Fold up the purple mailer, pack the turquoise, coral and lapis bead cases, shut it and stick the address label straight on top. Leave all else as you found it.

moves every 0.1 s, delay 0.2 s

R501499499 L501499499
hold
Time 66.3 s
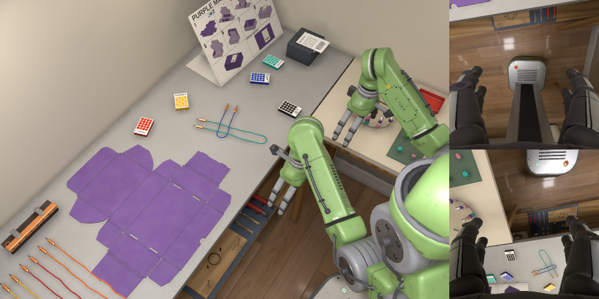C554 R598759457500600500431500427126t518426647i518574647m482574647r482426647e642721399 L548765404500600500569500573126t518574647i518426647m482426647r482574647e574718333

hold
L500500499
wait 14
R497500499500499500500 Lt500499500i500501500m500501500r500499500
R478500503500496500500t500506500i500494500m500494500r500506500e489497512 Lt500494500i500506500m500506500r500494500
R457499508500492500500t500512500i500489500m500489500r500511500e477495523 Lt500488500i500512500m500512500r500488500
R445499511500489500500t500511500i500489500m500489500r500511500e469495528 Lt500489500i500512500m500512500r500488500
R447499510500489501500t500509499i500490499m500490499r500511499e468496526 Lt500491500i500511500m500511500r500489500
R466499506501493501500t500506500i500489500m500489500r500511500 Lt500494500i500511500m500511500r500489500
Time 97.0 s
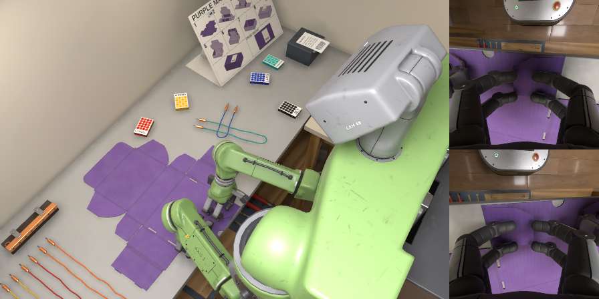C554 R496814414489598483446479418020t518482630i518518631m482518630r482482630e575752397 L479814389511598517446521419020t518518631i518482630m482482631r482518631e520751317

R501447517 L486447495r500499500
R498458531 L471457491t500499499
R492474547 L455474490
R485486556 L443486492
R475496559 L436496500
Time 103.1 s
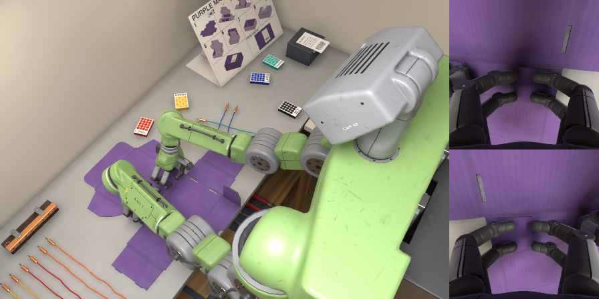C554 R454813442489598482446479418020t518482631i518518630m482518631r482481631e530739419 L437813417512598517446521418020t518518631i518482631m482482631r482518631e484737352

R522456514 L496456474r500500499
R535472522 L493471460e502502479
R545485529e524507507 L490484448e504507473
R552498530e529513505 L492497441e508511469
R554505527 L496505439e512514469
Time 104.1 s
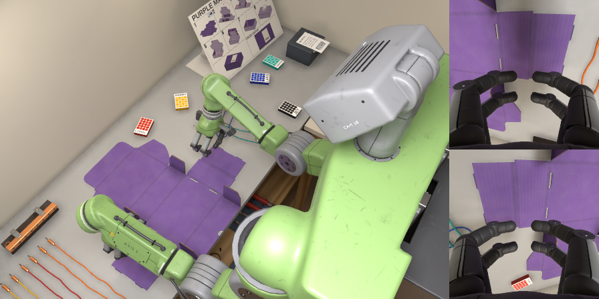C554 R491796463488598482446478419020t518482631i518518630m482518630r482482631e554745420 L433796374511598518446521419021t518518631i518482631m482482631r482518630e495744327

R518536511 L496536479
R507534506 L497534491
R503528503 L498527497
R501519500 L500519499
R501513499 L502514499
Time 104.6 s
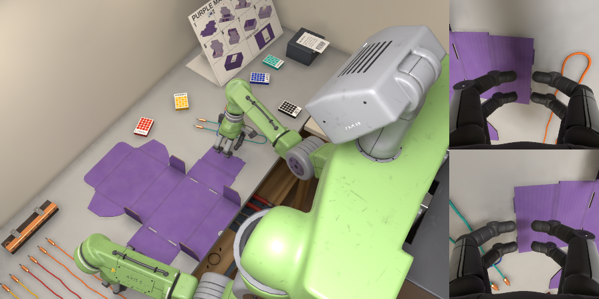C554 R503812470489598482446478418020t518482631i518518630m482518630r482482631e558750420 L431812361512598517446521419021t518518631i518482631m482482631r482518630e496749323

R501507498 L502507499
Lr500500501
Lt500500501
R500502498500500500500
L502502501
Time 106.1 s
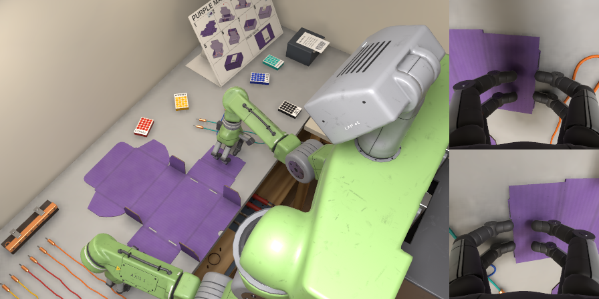C554 R502815467489598483446480418024t518478633i518518630m482518630r482478632e558750419 L433814363511598517446520418025t518522633i518482631m482482631r482522633e498749324

R495484490t500507497r500507497 L506483508t500493497r500493497
R494485489t500508497 L507484509t500492496r500492497
R493486488r500508497 L508486511t500491496r500492497
R492489487t500509497r500508497 L509489513r500491497
R491491485 L510491514t500492497
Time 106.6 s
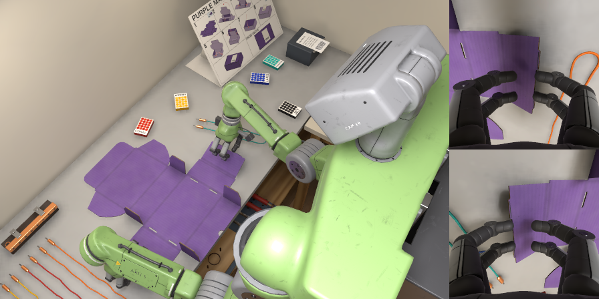C554 R500806465489598484446480418023t518479631i518518630m482518630r482479631e558748417 L434806365511598517446520418023t518521631i518482631m482482631r482521631e498747324

R492493487r500505498 L509493512
R498492496r500503500 L503492503t500496500
R505487506t500501501r500501501 L497487494t500499501r500499501
R508474511t500497502r500497502 L493474489t500503502r500502502
R507464507t500495502r500496502 L496464491t500505502r500504502
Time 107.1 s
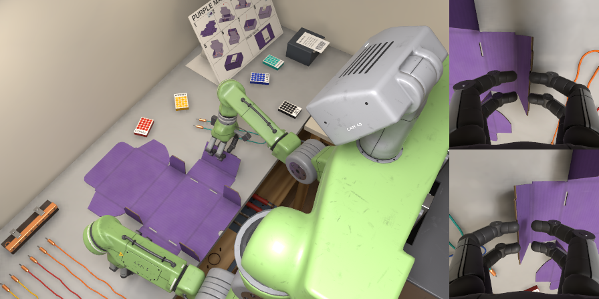C554 R498800462489598483446479418015t518487629i518518630m482518630r482487628e558747417 L437801369511598517446520418015t518513628i518482631m482482631r482513629e499745325

R497462492503500498500r500496501e495490499 L506462505497500502500r500504502
R486465475507500495500r500497501e492491490 L517466522493500504500r500503501e501491505
R476474462511500492500 L525473537488500507500r500502500
R474482460513500491500 L526481540487500509500t500501500
R482490473509500494500 L518490527491500506500
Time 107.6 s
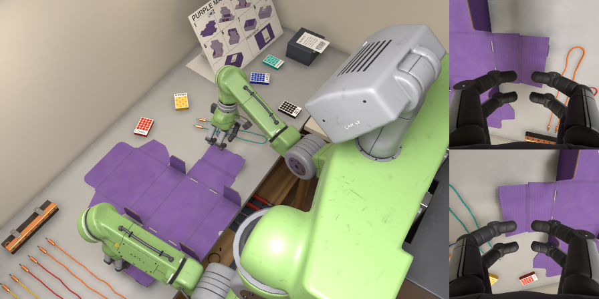C554 R496784458493599490445487417019t518482631i518518630m482518630r482483630e555741414 L439784372507599511445513417019t518517630i518482631m482482631r482517631e500740328

L508496510
R500499498
L501500499500500500500
L501500499
hold
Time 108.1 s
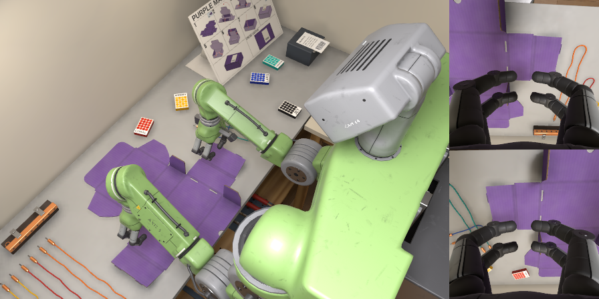C554 R490780450500600500445500417019t518482631i518518630m482518630r482482631e553740411 L445780381500600500445500416020t518518630i518482631m482482631r482518631e501738332

hold
hold
L500500499
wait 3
Lt500502502i500498502m500497502r500502502
Lt500513511i500486511m500486511r500514511
Lt500534517i500466517m500466517r500534517
Lt500546514i500457514m500457514r500543514
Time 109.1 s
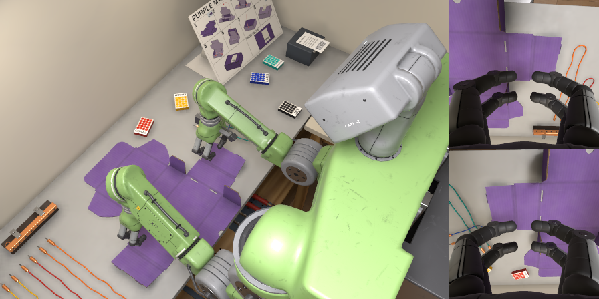C554 R490780450500600500445500417019t518482631i518518630m482518630r482482631e553740411 L444781381500600500445500416023t518519632i518481632m482481632r482519632e501738332

Lt500540505i500462506m500462506r500538506
Lt500523499i500476499m500476499r500523500
Lt500510498i500487498m500487498r500513498
hold
Li500497499m500497499
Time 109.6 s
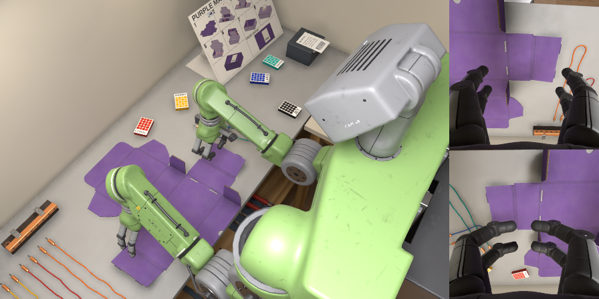C554 R490780450500600500445500417019t518482631i518518630m482518630r482482631e553740411 L444781381500600500445500416126t518572647i518430648m482431648r482570648e501738332

Rt500497502i500502502m500502502r500498502
Rt500486511i500514511m500514511r500486511
Rt500469516i500534517m500534517r500466517
Rt500455513i500544514m500543514r500457514
Rt500460505i500538506m500538506r500462506
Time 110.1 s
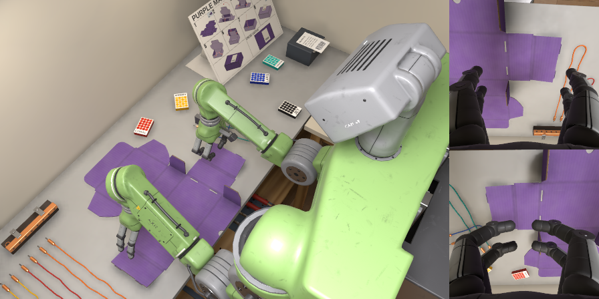C554 R490780450500600500445500417036t519474638i518526638m482526638r482474638e553740411 L444781381500600500445500416126t518574647i518426647m482426647r482573647e501738332

Ri500523500m500523500r500477500
Rt500489498i500513498m500513498r500487498
hold
hold
R495503487t500510500i500495499m500495499r500504499 L498502506t500494500i500506500m500506500r500495500
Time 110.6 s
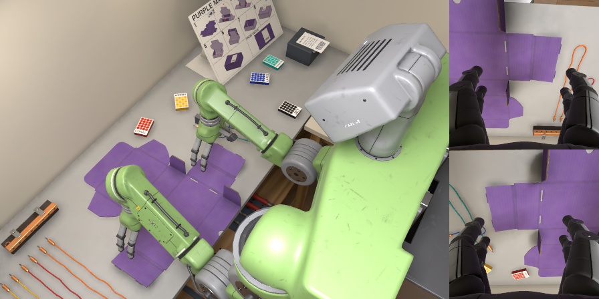C554 R490780450500600500445500417126t519427647i518572647m482572647r482428648e553740411 L444781381500600500445500416126t518574647i518426647m482426647r482573647e501738332

R489506474t500515501i500489500m500489500r500511500 L495504513t500488500i500511500m500511500r500489500
R486508467t500512500i500489500m500489500r500511500 L493505517t500488500i500511500m500512500r500489500
R486507467t500507500i500489500m500489500r500510500 L493506516t500491500i500511500m500511500r500490500
R487507467500500500500t500504499i500489499m500489499r500510499 L494506516t500494500i500511500m500511500r500490500
R487507466t500504500i500489500m500489500r500510500 L494505517t500495500i500511500m500511500r500490500
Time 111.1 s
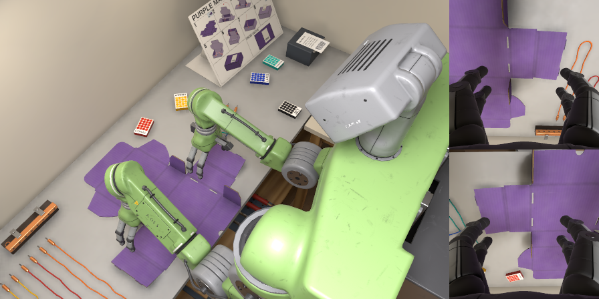C554 R485783440500600500445500417106t519440647i518562647m482562647r482438647e553741407 L442782386500600500445500416109t518562647i518438647m482438647r482562647e497738336

R488508467t500505500i500496500m500496500r500510500 L494505517t500495500i500511500m500511500r500490500
R488509469t500506500i500495500m500495500r500504500 L494505516t500494500i500511500m500511500r500490500
R490514475t500507500i500496500m500496500r500504500 L495505513t500493500i500511500m500511500r500490500
R492518481t500502500i500489500m500489500r500508500 L496504511t500492500i500511500m500511500r500489500
R496525488t500498500i500498500m500498500r500501500 L497503510t500491500i500512500m500512500r500489500
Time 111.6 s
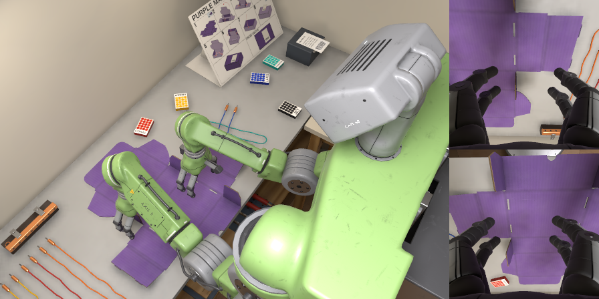C554 R479787423500600500445500417087t519448647i518551647m482551647r482450647e551742403 L438786394500600500445500416083t518553647i518454647m482454647r482548647e493737342

R498529494t500502500r500500499 L498503508t500491500i500512500m500512500r500488500
R500529498r500498500 L498504506t500491500i500512500m500512500r500488500
R501526499r500499500 L498504506t500490500i500513500m500513500r500487500
R501521500e501509500 L499505505t500488500i500506500m500506500r500488500
R501519500e501509500 L499505504t500488500i500506500m500505500r500493500e498502502
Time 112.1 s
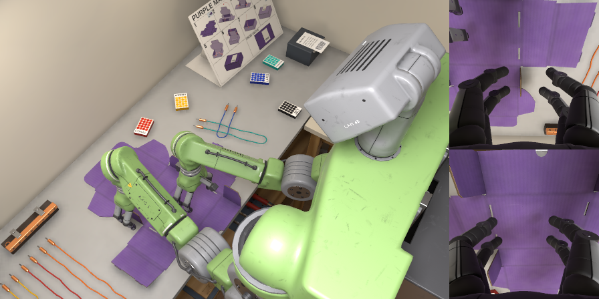C554 R477801419500600500445500417080t519452647i518547647m482547647r482452647e552746402 L436788399500600500445500416052t518539647i518471647m482472647r482531647e491736345

R502517499 L499506503t500487500r500496500e497499503
R501514499e501502500 L499505504t500494498i500511497m500511497r500490497e497499504
R501513499 L500507503t500498500i500501500m500501500r500499500
R501512500 L500507502t500498500i500499500m500499500r500501500
R501511500 L500508501
